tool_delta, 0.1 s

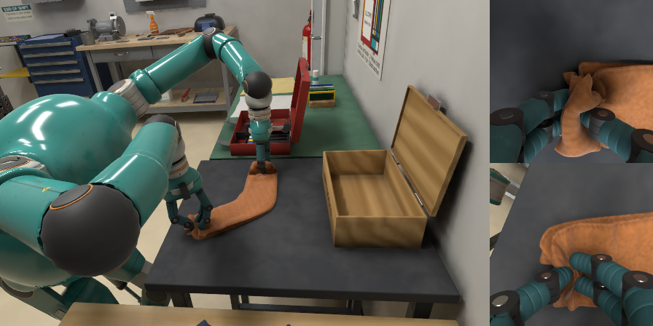R -155 474 570, 11 99 5, 90 -12 42, 0, tips 0 -8 146, 12 6 147, -12 8 147. L 11 475 797, 0 100 -8, -12 -8 -99, 0, tips 0 12 145, 12 -5 148, -12 -5 147. Base. Camera 1343, -4 50 87, 100 9 0

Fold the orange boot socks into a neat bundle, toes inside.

R499500501500500500500t500531480i500476487m500475486 L500500502500500500499t500470482i500526485m500524487 B500500500
